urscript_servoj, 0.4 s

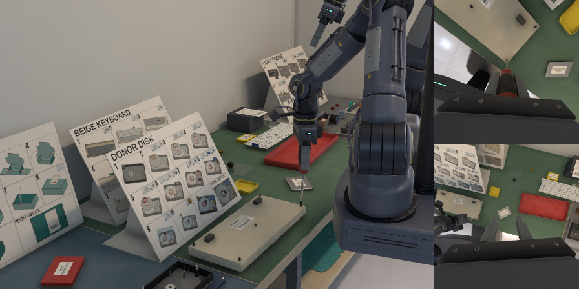R joints 52 -27 26 104 8 73 -39, 327 -328 463, 39 5 -92, 15 -99 1, 38. L joints -84 55 -43 111 32 44 47, 292 -80 167, 0 0 -100, 40 -91 0, 29. Torso joints 588. Base. Camera -45 1360 754, 36 -87 -34, -93 -37 -2
servoj([0.9057, -0.4723, 0.4497, 1.8168, 0.1349, 1.2669, -0.6831]) # right
rq_move(166) # right
servoj([-1.4578, 0.9677, -0.7483, 1.9448, 0.5541, 0.7671, 0.8251]) # left
rq_move(188) # left
set_torso([0.588])
set_base([0.000, 0.000, 0.0000])

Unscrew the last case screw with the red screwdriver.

servoj([-1.5701, 1.0856, -0.9262, 1.9399, 0.7822, 0.8685, 1.4976]) # left
rq_move(254) # left
